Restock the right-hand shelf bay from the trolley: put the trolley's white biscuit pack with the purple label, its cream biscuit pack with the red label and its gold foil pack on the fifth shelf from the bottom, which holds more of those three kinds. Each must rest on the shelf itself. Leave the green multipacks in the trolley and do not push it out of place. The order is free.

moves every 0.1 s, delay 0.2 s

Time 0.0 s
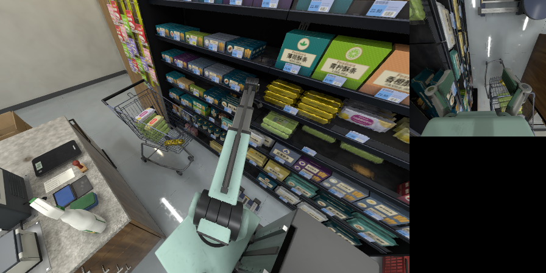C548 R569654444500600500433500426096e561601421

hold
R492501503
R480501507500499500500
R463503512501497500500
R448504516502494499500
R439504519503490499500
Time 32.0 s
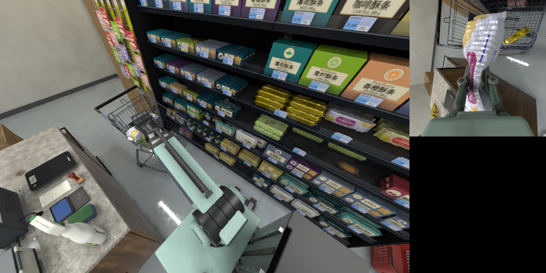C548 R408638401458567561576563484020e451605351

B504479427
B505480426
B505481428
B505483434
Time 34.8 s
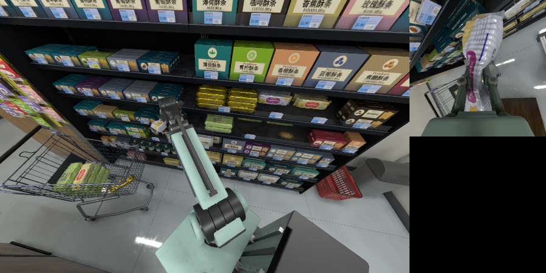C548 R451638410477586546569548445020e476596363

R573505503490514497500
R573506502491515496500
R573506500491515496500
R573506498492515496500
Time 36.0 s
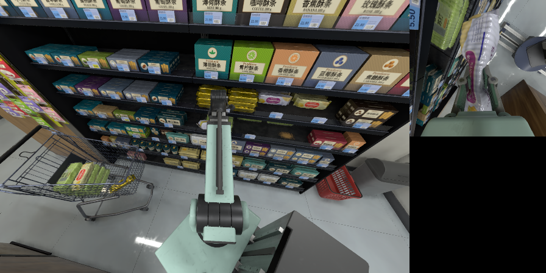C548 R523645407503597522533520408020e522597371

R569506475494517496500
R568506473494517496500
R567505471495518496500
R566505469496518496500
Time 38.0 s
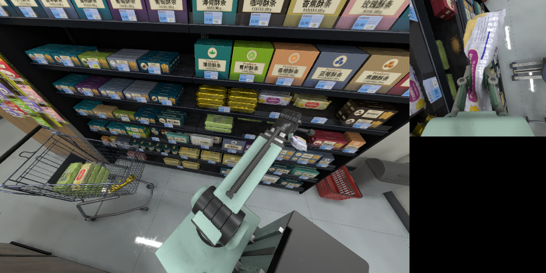C548 R620642385549581533467552421020e575602348

R500466542523495489500
R496464541523495489500
R493463540524495490500
R491463537523495491500
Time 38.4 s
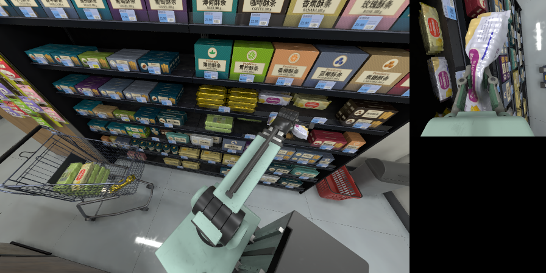C548 R621632399556563554479574436020e573602350

R493468531521495492500
R496475522518496494500
R498485513512497496500
R499492506
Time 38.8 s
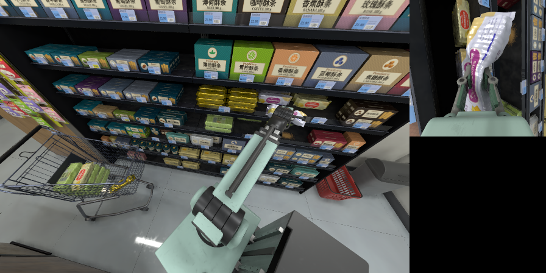C548 R619619411558539572491590458020e571603352

hold
hold
hold
R502501512
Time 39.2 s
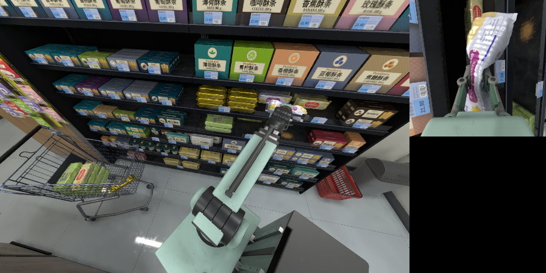C548 R619618413557534574493593463020e571604352

R505501525
R508502539501500500500
R510502547
R511502550
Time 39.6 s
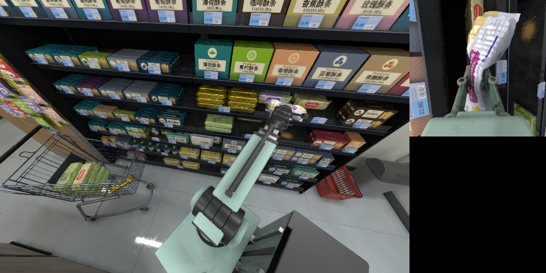C548 R620618418557534574493593463020e572604358

R511503552
R511504551
R510507549499500500500
R508513543496500500500
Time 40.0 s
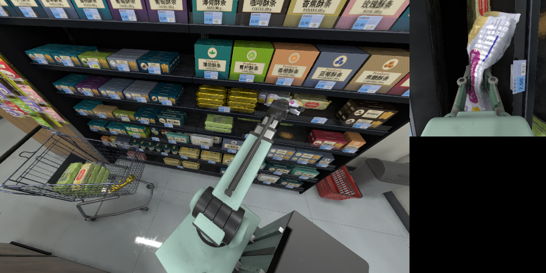C548 R623619435558534575493593464020e577604374

R507521536492500501500
R505528528490500502500
R504530520489500502500
R502531514489500502500
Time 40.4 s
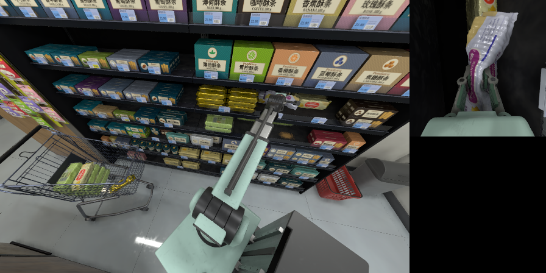C548 R626624449557538573492591459020e581606388

R501530509489499502500
R501529506490499502500
R501526504491500502500
R500518502
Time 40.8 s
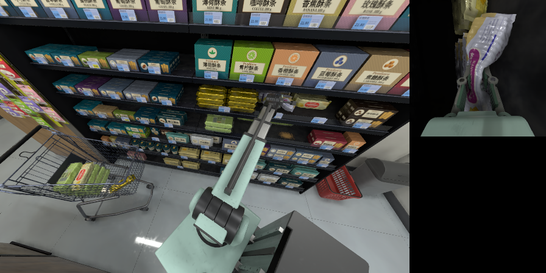C548 R627634454556548567490585448020e582610395

hold
hold
hold
hold
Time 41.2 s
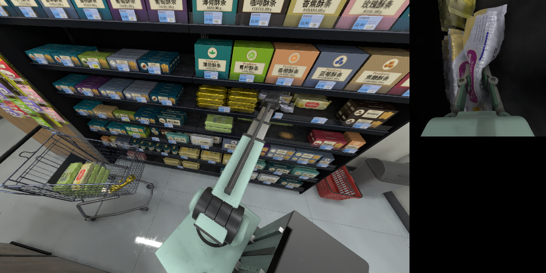C548 R627640455556553564489581442020e583612397

hold
R501498501500500500520
R501496501500500500540
R500493501
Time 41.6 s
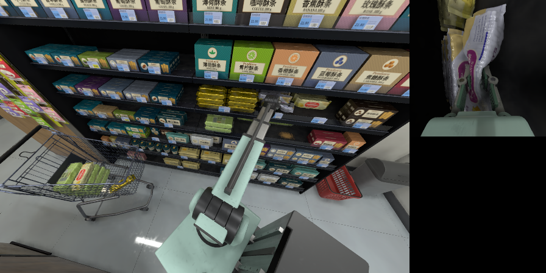C548 R627640455556553564489581442020e583612397

R500492500
R499491497
R499491493
R497488487
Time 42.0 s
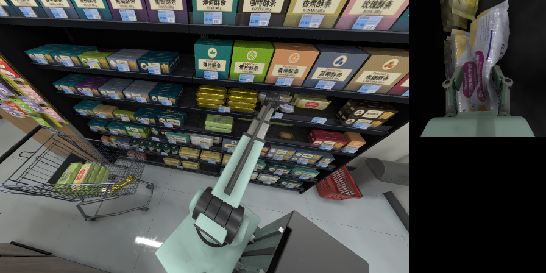C548 R627638455556553564489581442060e583610397

R496485481502500500500
R495481476503500500500
R495478472504500499500
R494475469507500499500
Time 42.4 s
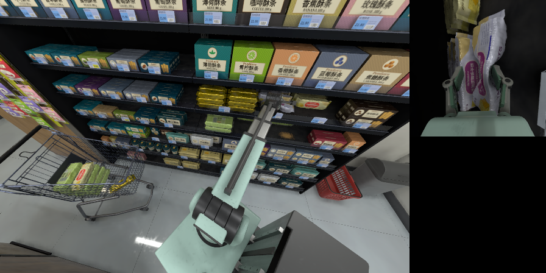C548 R626633449556552565489582444060e581607391

R493473465509500498500
R492475458510500498500
R491478452510500498500
R490482447509500498500
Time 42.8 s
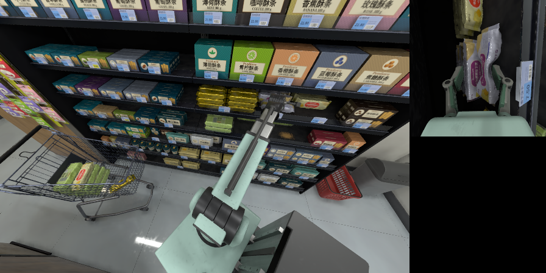C548 R624625438556545569490587451060e578603378

R489487446507500498500
R490491453
R493494462503500499500
R496496477
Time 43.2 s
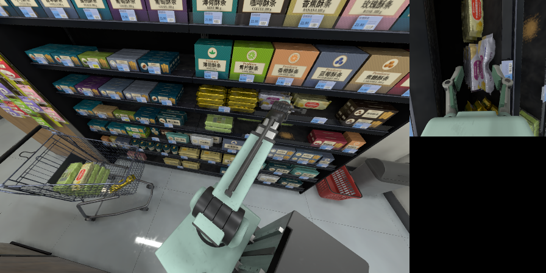C548 R620619420557538573492591459060e573603359

hold
hold
hold
hold
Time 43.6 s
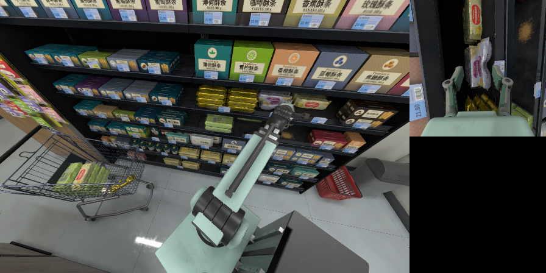C548 R619618414557537573493591460060e572603354

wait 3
R488498499497499503530
R475496498493499506500
R462497495488498509500
R454500493484496511500
R447504493481494513500
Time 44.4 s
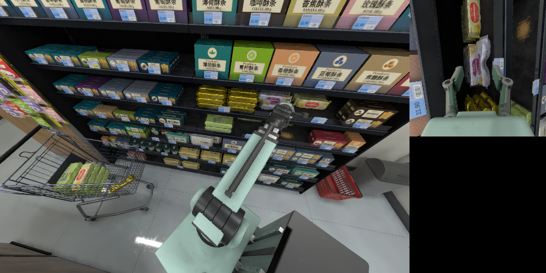C548 R615618414555542572489589456065e568599354

R441507495480492513500
R435508498480491511500
R431508501481490510500
R428508503483489507500
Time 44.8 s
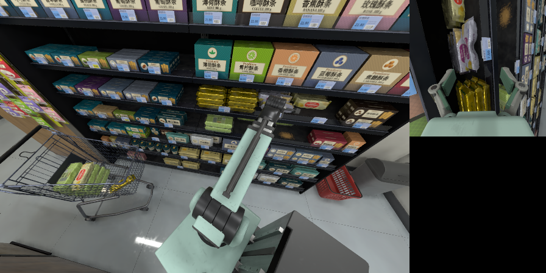C548 R597619412543563564482576437090e558591356

R427508506485489506500
R427509507487488504500
R428509509488488503500
R428510509490488501500
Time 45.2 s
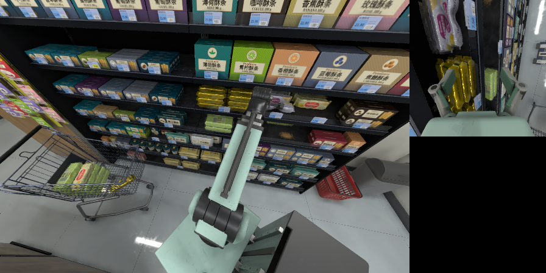C548 R573622413531578555485561422090e545587361

R428510508491488500500
R428510507492488500500
R428510506492488499500
R428511505493488499500
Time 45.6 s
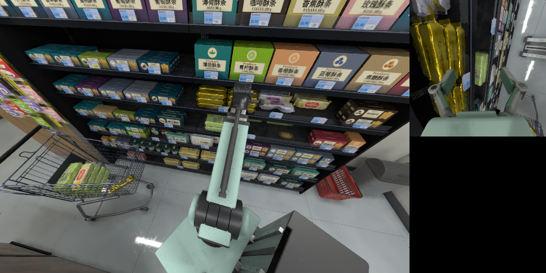C548 R549625415524584549495551414090e529587366

R428512503494488499500
R428513501495488499500
R429513499496488498500
R429514497496488498500
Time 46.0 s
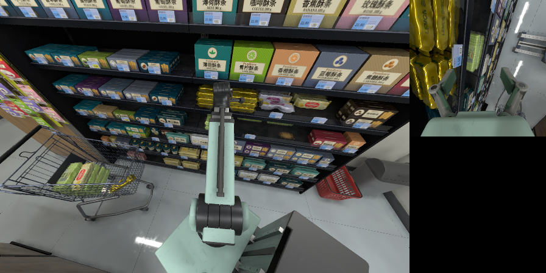C548 R525629417519588544508544410090e512588368

R429515495496488498500
R430516493497488498500
R430518491497488499500
R431519489497488499500
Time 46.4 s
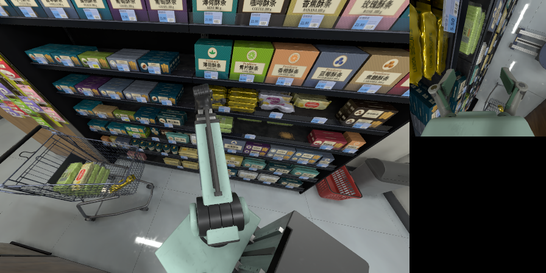C548 R501633416516589543521539410090e494592368

R432520487497488499500
R432521485498488500500
R433522484498488500500
R433523483498488500500
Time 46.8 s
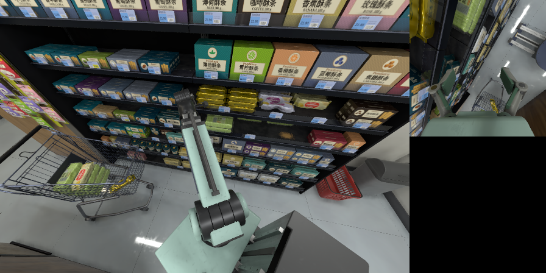C548 R478640412512590542534536413090e478597365

R434524484497487500500
R433524484497487501500
R434524485497487501500
R433524485496487501500
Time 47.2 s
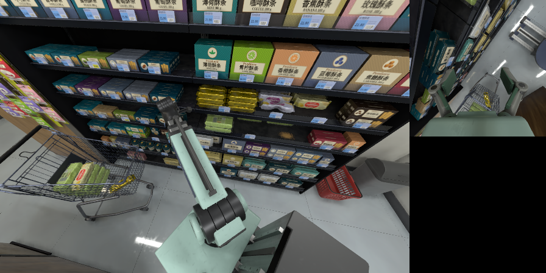C548 R456647406507591541546533418090e462602362

R433524487496487500500
R432524488496487500500
R432523489496487500500
R432523490496487501500
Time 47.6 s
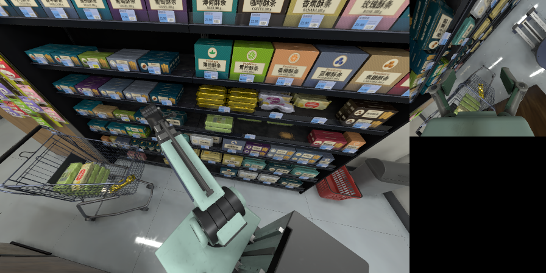C548 R433656401501592538558530424090e446608361

R432522491496487501500
R432522492496486500500
R431522493495486500500
R431522493495486499500
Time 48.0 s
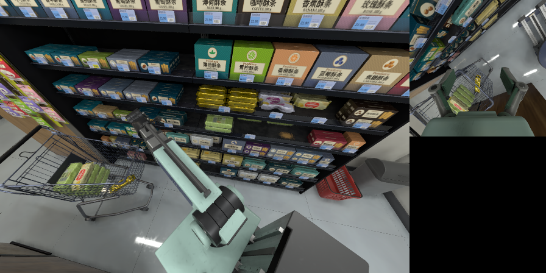C548 R410663398496594534569527433090e428613361

R432522494496487499500
R431521493496487499500
R432521493496487500500
R432520493496487500500
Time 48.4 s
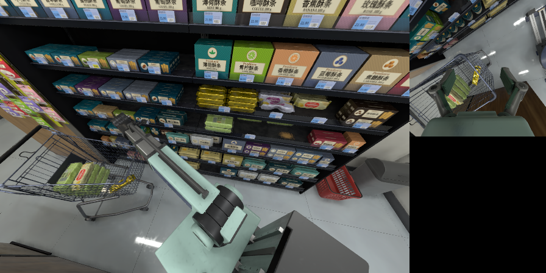C548 R384672395492596527580522445090e408618364

R432521493496487499500
R431522492496487499500
R431522492496487499500
R432523490496487499500
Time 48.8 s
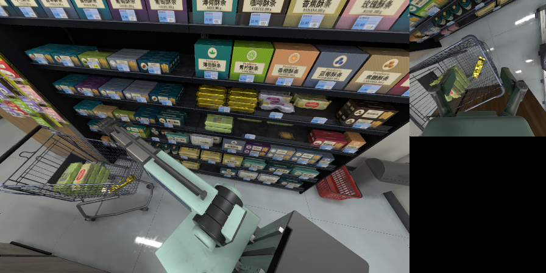C548 R364678393490597522587519455090e387624366

R433523490496487499500
R433523488496487500500
R434524488496487500500
R434525487497488500500
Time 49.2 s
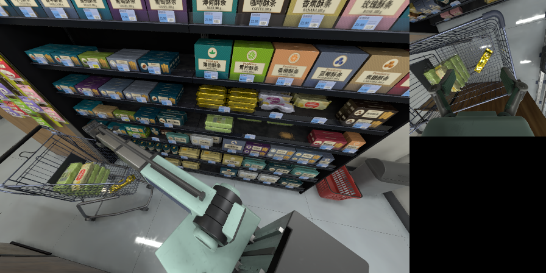C548 R341685390489598516593516468090e366630368

R434525486497488499500
R434526485497488499500
R436528485496488499500
R436530484496488500500
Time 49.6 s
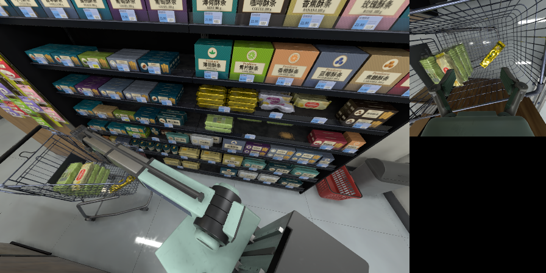C548 R319694385488599511597514481090e345637367

R437530483497488500500
R438532482497488500500
R440534482497489500500
R442537483497490500500
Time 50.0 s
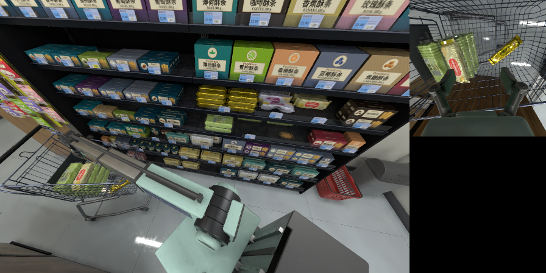C548 R297704380488599505599513494090e324646366

R446540483497490500500
R457540486498492500500
R469537490498495500500
R483524494499497500500
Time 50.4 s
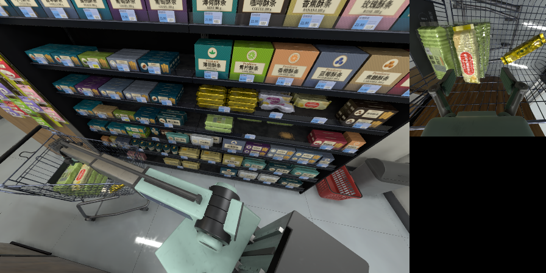C548 R278716374488599500599512506090e306658364

R493513497
hold
R500500500
hold
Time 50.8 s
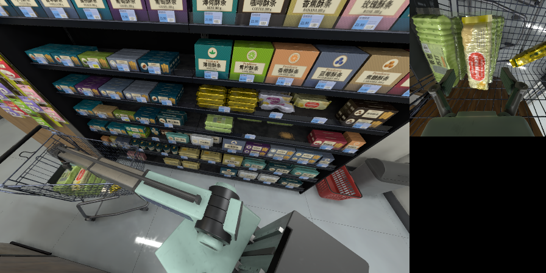C548 R272724372488599499599512510090e302664364

hold
R500509495500499500500
R499519491
R499529488500498500500
R498532490
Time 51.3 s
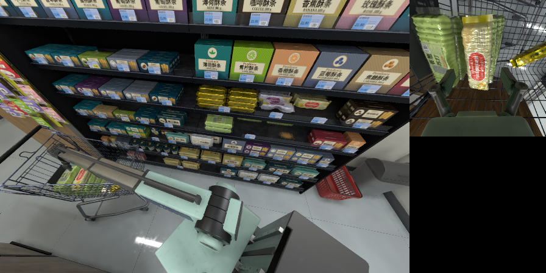C548 R272726371488599499599512510090e302666362

R498532493
R497530496
R497528498
R497526499
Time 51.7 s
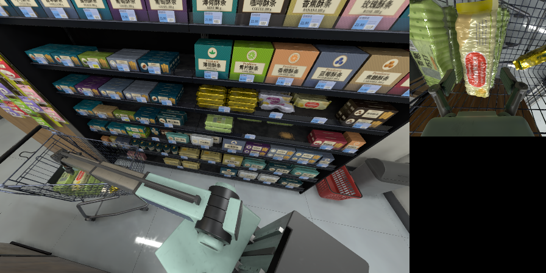C548 R272736368488599499599512512090e301675360

R497518500
hold
R500503500
R500501500500500500460
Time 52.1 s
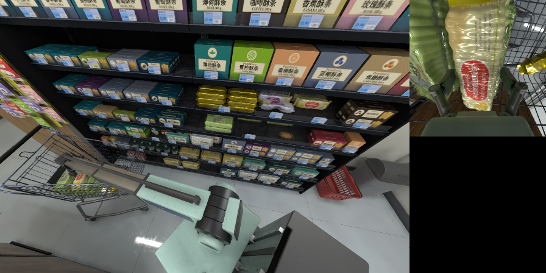C548 R271744368488599498599512512090e300681360

R500501500500500500460
R500501500500500500460
R500500500500500500460
R500501500500500500490
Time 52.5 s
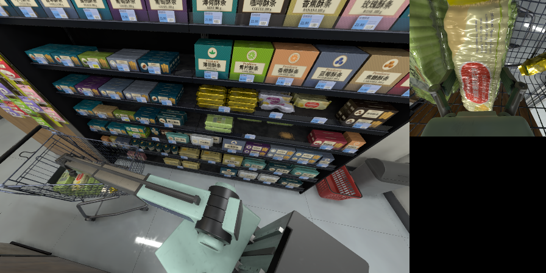C548 R271744368488599499599512512077e300682360

R499501499500500500490
R499502499500500500490
R499501500500500501490
R500501500500500501490
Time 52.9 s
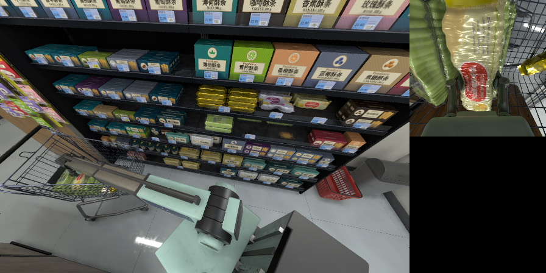C548 R271744368488599499599512511056e300682360

R499501500500500501490
R499501500500499500490
R499501500500500500490
R500501500500500500496
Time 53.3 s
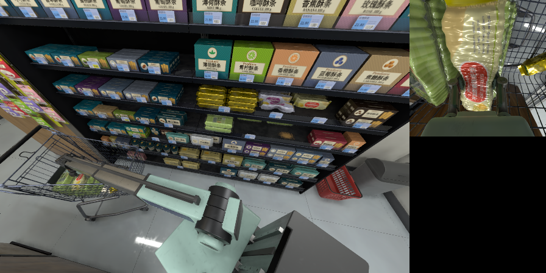C548 R271744368488599499599512512043e300682360

hold
hold
R499501500
hold
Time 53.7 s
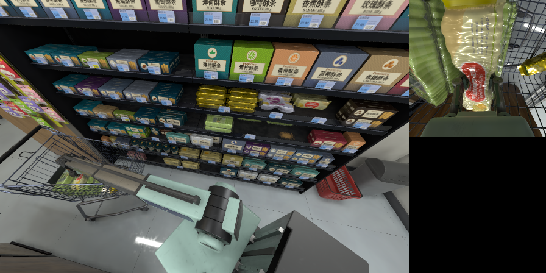C548 R271744368488599499599512512035e300682360

R499501500500500500496
R499501500500500500509
hold
hold
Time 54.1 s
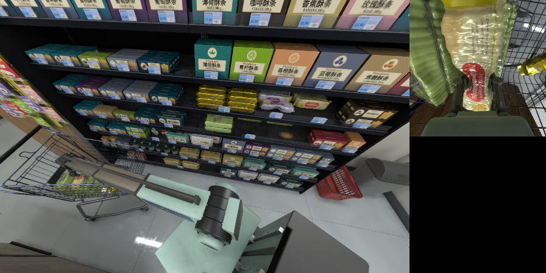C548 R271744368488599499599512512033e300682360

hold
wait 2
R500492500
R500483500
R500472500
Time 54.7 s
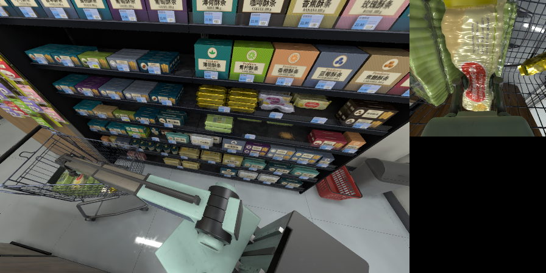C548 R271744368488599499599512512035e300681360

R499464500
R499455500
R500451500
R501454500
